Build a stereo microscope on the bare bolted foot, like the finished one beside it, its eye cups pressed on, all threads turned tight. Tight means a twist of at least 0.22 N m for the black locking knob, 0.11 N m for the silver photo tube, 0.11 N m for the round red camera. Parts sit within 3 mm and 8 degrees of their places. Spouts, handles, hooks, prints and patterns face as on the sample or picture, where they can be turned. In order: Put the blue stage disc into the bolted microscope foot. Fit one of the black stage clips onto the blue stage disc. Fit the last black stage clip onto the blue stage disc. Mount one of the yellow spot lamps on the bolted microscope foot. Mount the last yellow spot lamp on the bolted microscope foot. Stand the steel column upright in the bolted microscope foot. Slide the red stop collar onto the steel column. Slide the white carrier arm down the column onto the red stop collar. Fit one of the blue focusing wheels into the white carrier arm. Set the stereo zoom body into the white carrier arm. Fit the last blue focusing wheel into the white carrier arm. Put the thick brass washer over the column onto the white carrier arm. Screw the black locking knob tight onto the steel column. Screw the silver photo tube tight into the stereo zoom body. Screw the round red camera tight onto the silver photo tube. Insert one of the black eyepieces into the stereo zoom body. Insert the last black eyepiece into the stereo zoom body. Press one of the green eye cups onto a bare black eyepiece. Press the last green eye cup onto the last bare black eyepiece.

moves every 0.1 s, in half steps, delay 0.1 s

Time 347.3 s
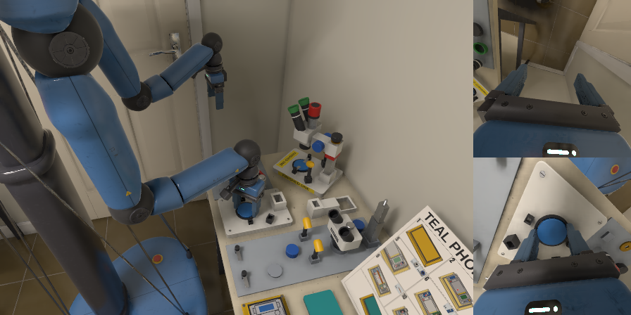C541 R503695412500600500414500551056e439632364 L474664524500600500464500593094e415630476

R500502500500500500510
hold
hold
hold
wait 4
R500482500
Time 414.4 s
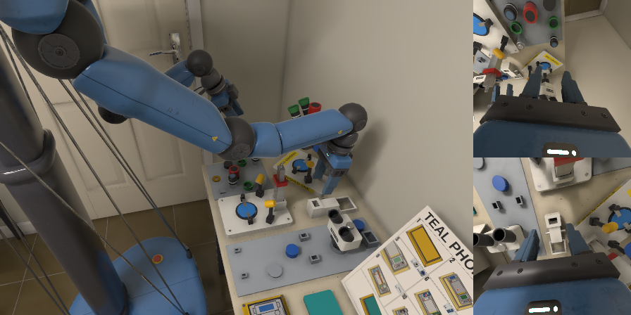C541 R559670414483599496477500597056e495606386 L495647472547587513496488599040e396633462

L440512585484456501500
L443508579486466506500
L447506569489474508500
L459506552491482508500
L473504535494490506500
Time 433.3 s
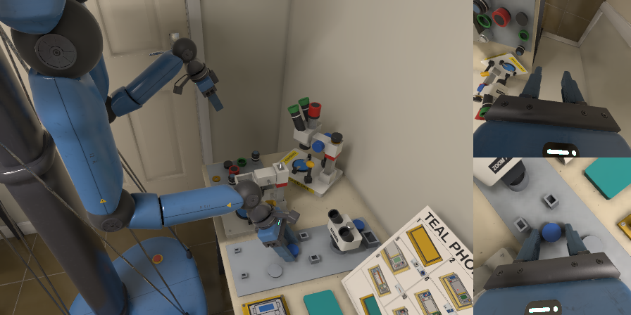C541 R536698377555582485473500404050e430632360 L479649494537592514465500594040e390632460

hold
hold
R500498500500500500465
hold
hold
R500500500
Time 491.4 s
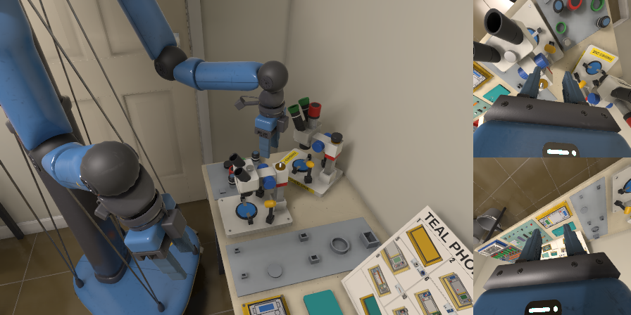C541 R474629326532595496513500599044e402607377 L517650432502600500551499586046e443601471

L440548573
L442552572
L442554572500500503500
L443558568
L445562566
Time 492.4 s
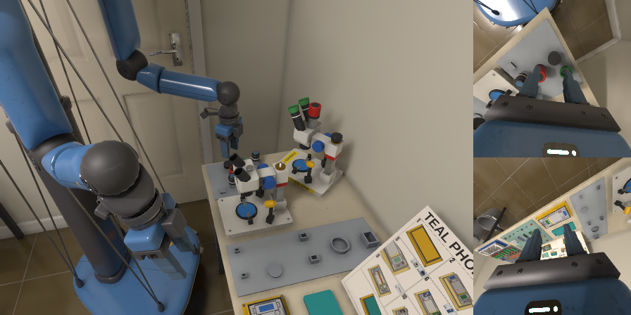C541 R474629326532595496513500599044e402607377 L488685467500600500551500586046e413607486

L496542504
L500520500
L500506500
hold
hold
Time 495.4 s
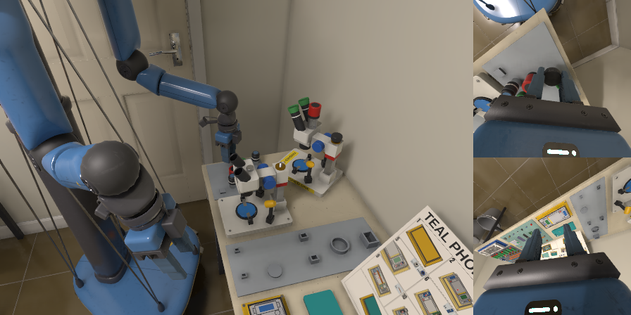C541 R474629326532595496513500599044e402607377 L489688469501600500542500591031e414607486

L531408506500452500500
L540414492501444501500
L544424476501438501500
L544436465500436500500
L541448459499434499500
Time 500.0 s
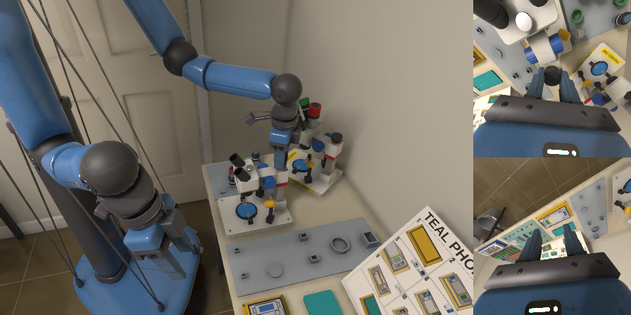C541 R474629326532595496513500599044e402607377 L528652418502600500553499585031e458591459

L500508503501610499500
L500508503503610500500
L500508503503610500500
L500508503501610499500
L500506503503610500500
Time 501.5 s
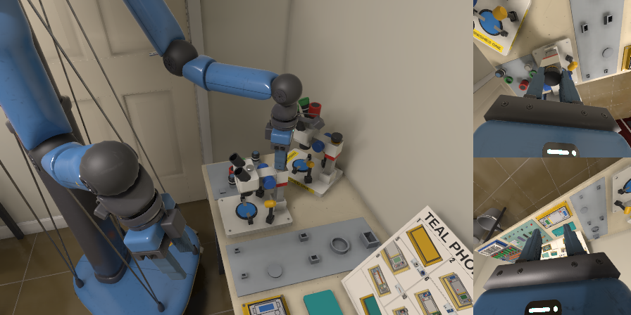C541 R474629326532595496513500599044e402607377 L528652418502600499470500405031e458591459

hold
L500506500500500500510
L500506500500500500508
hold
L500506503
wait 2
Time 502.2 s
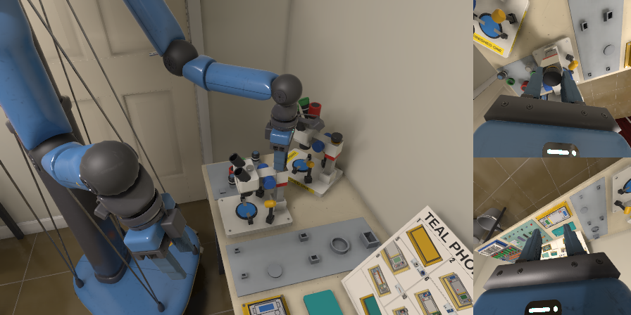C541 R474629326532595496513500599044e402607377 L528653419502600500469500405039e458591460

L500498500500492500500
L499498499500456500500
L499500499500418500500
L500500500497402500500
L500500500497400500500
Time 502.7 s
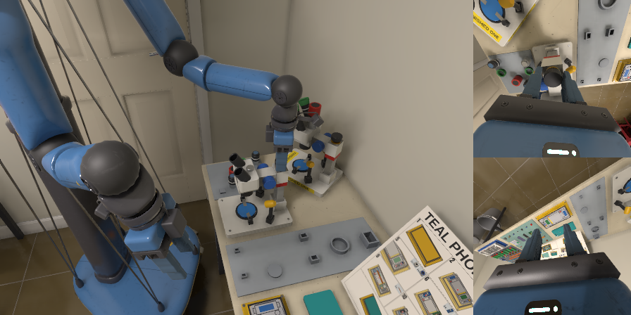C541 R474629326532595496513500599044e402607377 L528653419502600500511500401039e458591460

L500500500499398501500
L500498500499398501500
L500498500497398500500
L500500500497398500500
L499500501499398501500
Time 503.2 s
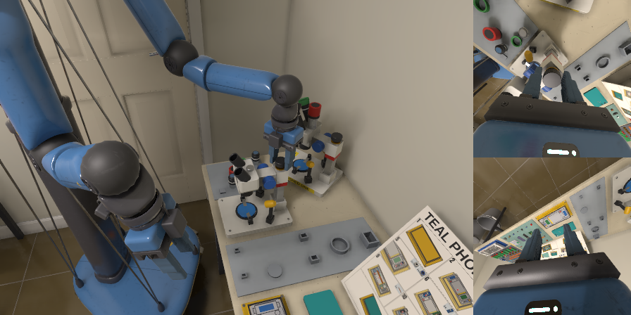C541 R474629326532595496513500599044e402607377 L528653419502600499588498453039e458591460

L499500501499400501500
L500500500499400501500
L500500500499398501500
L500498500499398501500
L500500500497398500500
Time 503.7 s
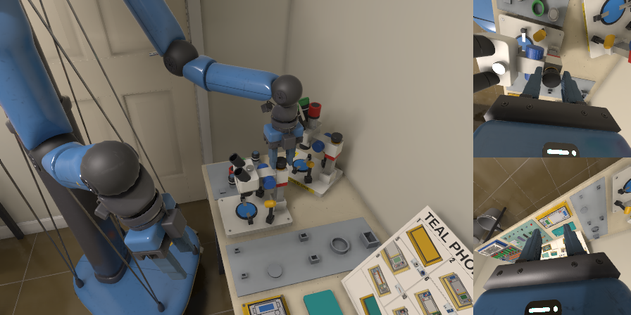C541 R474629326532595496513500599044e402607377 L528653419502600499593499538039e458591460

L500500500499398499500
L499500501499398501500
L499498499499398501500
L500500500499398501500
L500500500497400500500
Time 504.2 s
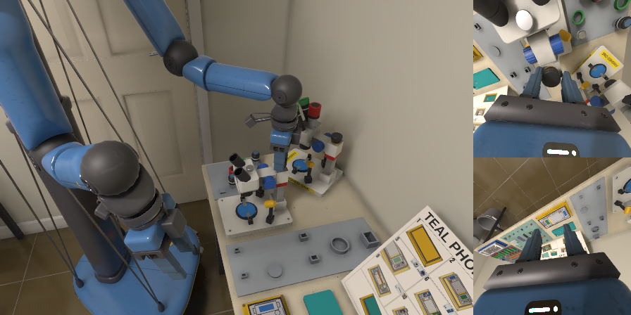C541 R474629326532595496513500599044e402607377 L528653419502600500511500599039e458591459

L500500500497400500500
L500500500499398501500
L500498500499398501500
L500498500497398500500
L499500501497398500500
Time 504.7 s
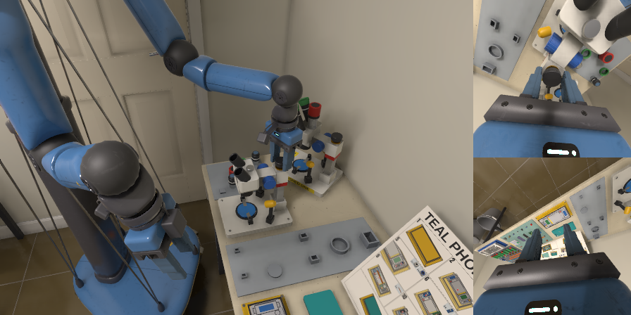C541 R474629326532595496513500599044e402607377 L528653419502600500424502565039e458591460

L499500501499398501500
L500500500499398501500
L500500500500398500500
L500500500500400500500
L500498500497398500500
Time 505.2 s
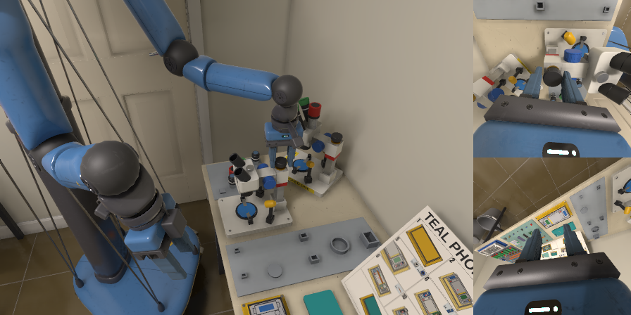C541 R474629326532595496513500599044e402607377 L528653419502600500403502474039e458591459

L500498500497406500500
L499500501500442500500
L500500500500480500500
hold
L500498500500500500460
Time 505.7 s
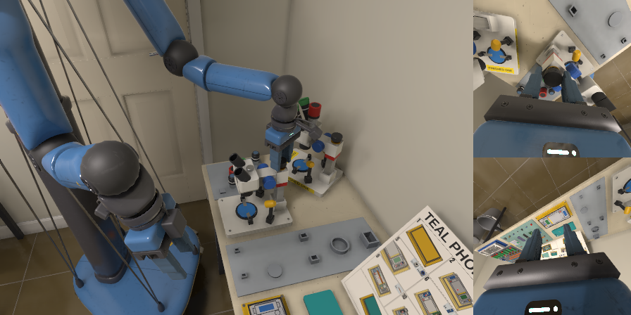C541 R474629326532595496513500599044e402607377 L528653419502600500432501427039e458591459

hold
hold
hold
L501500501500508500500
L501500501500544500500
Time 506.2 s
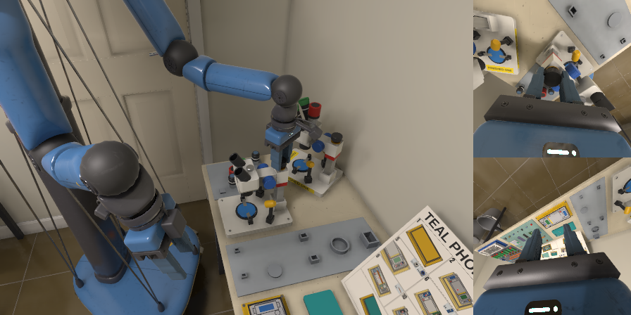C541 R474629326532595496513500599044e402607377 L528653418502600500432501427033e458591459

L501500501501582499500
L500500500501598499500
L500500500501600499500
L500500500501602499500
L500500500503602500500
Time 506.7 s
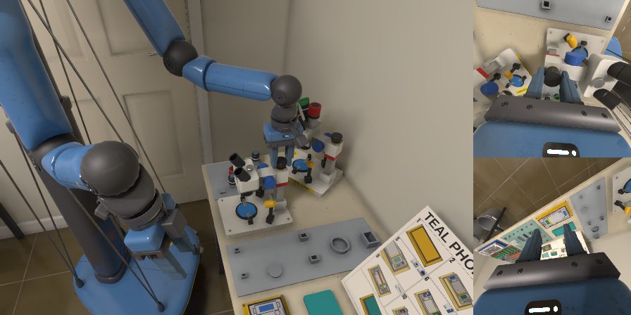C541 R474629326532595496513500599044e402607377 L528653419502600500401502489032e458591460

L500500500503602500500
L500500500501602499500
L500500503500602500500
L500500503501602501500
L500500500503602500500
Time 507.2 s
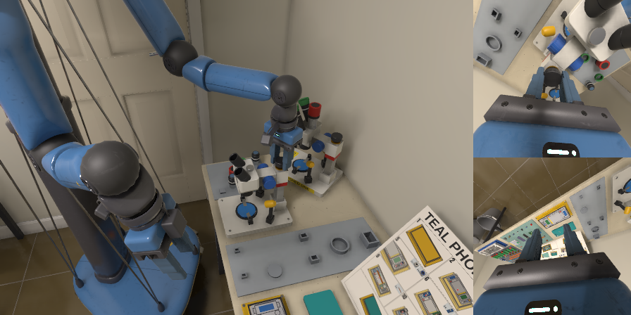C541 R474630326532595496513500599044e402607377 L528653419502600499443502582033e458591460

L500500500501602499500
L499500501501602499500
L499500501503602500500
L500500500503600500500
L499500501503602500500
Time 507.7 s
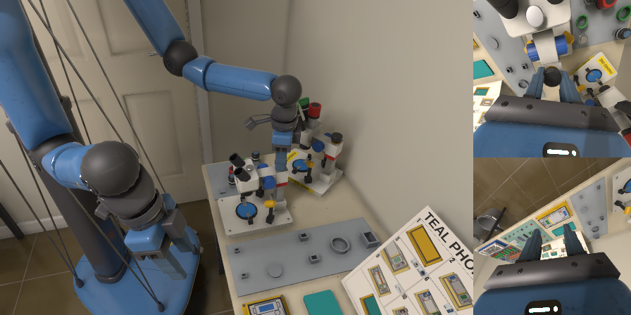C541 R474630326532595496513500599044e402607377 L528653418502600499536500593032e458591460

L499500501503602500500
L500500503503602500500
L500500503503602500500
L500500503503602500500
L500500503503602500500
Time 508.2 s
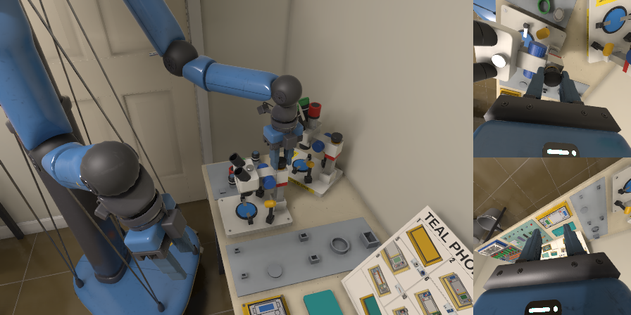C541 R474630326532595496513500599044e402607377 L528653418502600499597498523032e458591460

L500500503503602500500
L500500503503600500500
L501498501503602500500
L501498501503602500500
L501498501503602500500
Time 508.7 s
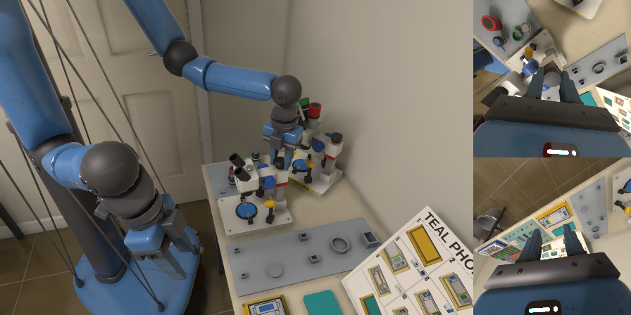C541 R474630326532595496513500599044e402607377 L528653418502600499573498432032e458591460

L501498501503602500500
L501498501503602500500
L501498501503600500500
L501498501501594499500
L501498501500560500500
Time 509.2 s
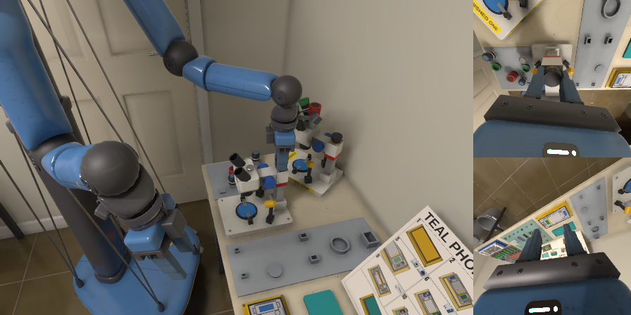C541 R474629326532595496513500599044e402607377 L528653418502600500487500401032e458591460

hold
L501498501500502500500
hold
L500498500500500500510
L500498500500500500507
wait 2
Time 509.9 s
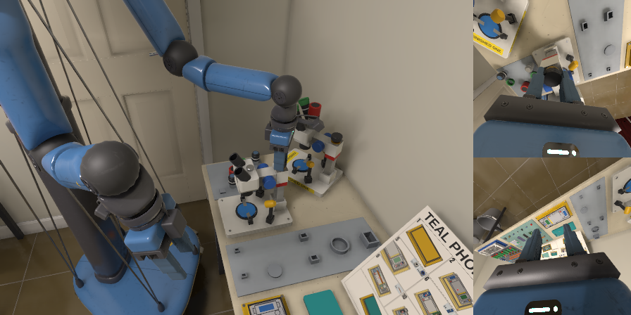C541 R474629326532595496513500599044e402607377 L528653419502600499469500405032e458591460

hold
hold
L500500500500492500500
L500500500500456500500
L500500500499418501500
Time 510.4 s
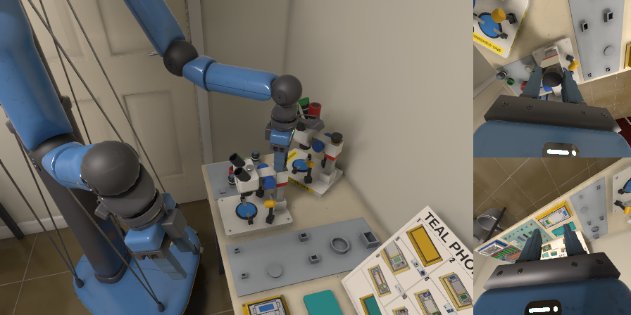C541 R474629326532595496513500599044e402607377 L528653419502600500476500403039e458591460

L500500500499402501500
L499500501499398501500
L499498501497398500500
L500498500497398500500
L500500500499400501500
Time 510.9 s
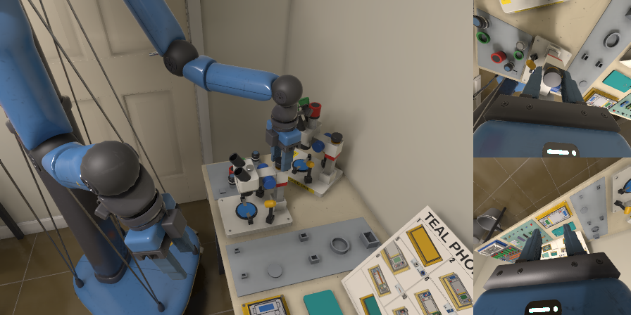C541 R474629326532595496513500599044e402607377 L528653419502600499564498423039e458591460

L500500500499400501500
L500500500499398501500
L500500500499398501500
L500498500500398500500
L500498500499398499500
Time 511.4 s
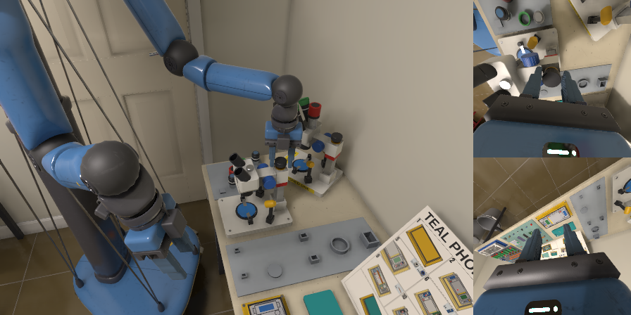C541 R474629326532595496513500599044e402607377 L528653419502600499600498510039e458591460

L499500499497398500500
L499500501499398501500
L500498500499398501500
L500500500497398500500
L500500500497398500500
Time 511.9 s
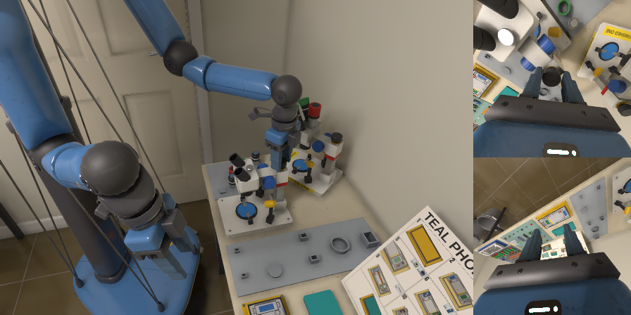C541 R474629326532595496513500599044e402607377 L528653419502600500556499583039e458591459

L499500501499400501500
L500498500499400501500
L500500500497398500500
L500500500497398500500
L499500501499398501500
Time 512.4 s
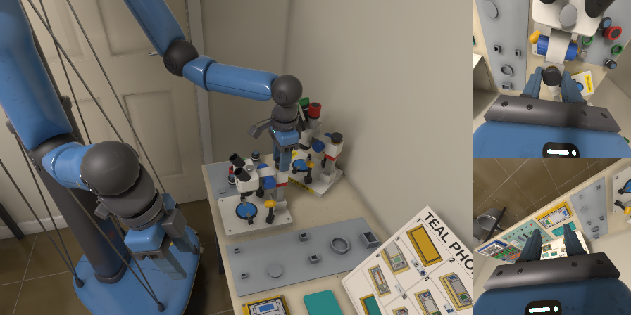C541 R474629326532595496513500599044e402607377 L528653419502600499454502589039e458591460

L500498500499400501500
L500498500497400500500
L500500500497398500500
L499500501499398501500
L500500500499398501500
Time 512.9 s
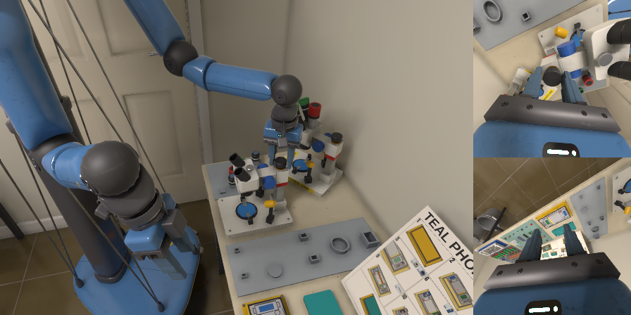C541 R474629326532595496513500599044e402607377 L528653419502600499401502512039e458591460

L500500500499398499500
L500500500499398499500
L500498500499406501500
L500498500499442501500
hold
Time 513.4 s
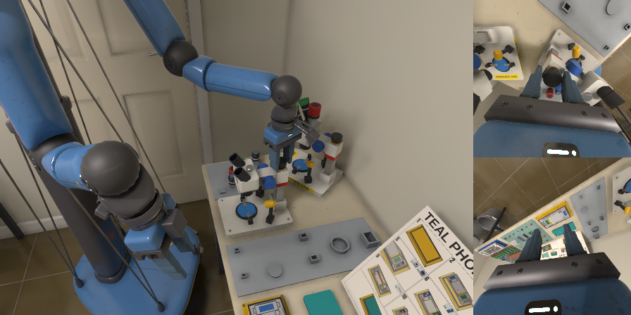C541 R474629326532595496513500599044e402607377 L528653419502600500429501430039e458591459

hold
L500500500500500500460
hold
hold
hold
hold
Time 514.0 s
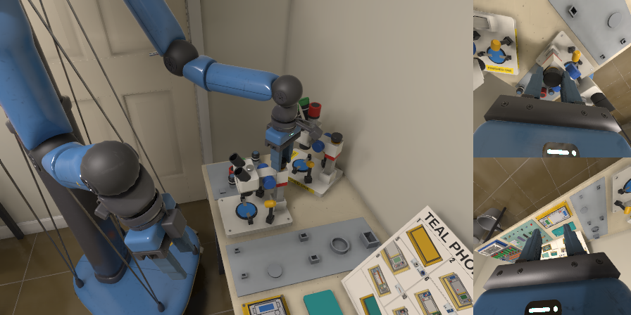C541 R474629326532595496513500599044e402607377 L528653418502600500432501427032e458591459

hold
L499498501500508500500
L499498501500544500500
L500498500501582499500
L500498500501598499500
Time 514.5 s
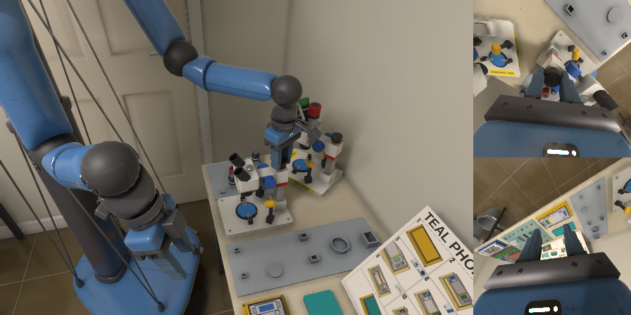C541 R474630326532595496513500599044e402607377 L528653418502600500417501445032e458591460

L500498500503600500500
L501498501503602500500
L501498501501602499500
L500498503501602499500
L501498501503602500500
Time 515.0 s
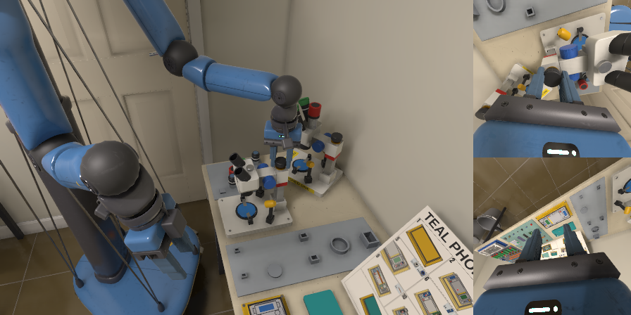C541 R474629326532595496513500599044e402607377 L528653418502600500407502537032e458591460

L501498501503600500500
L500498500503602500500
L499498501503602500500
L501498501503602500500
L501498501503602500500
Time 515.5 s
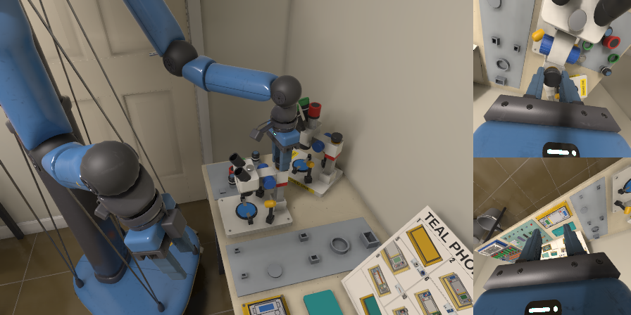C541 R474629326532595496513500599044e402607377 L528653418502600500478501598032e458591460

L500498503503602500500
L500498503503602500500
L501498501503602500500
L501498501503602500500
L500498500503600500500
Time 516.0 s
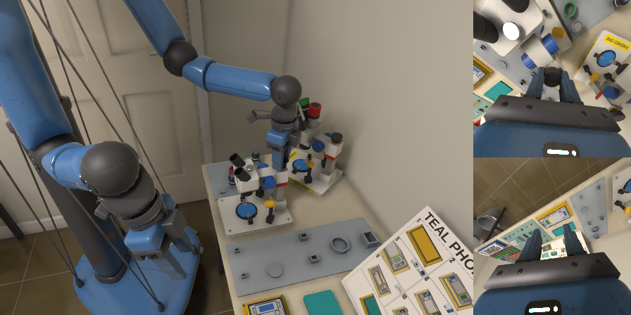C541 R474629326532595496513500599044e402607377 L528653418502600499569499572032e458591460

L499498501503600500500
L499498501503602500500
L500498503503602500500
L500498503503602500500
L499498501503602500500
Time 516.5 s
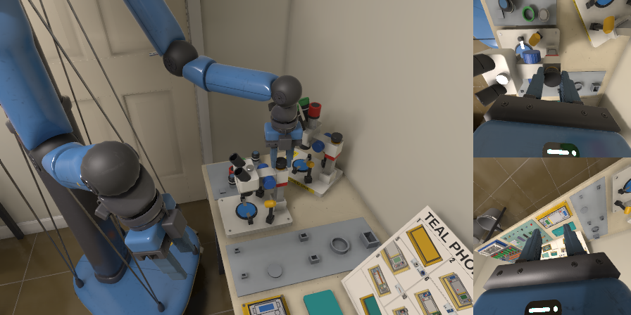C541 R474630326532595496513500599044e402607377 L528653418502600499599498484032e458591460

L500498500503602500500
L500498500503602500500
L499498501501602499500
L499496501501602499500
L500496503503602500500
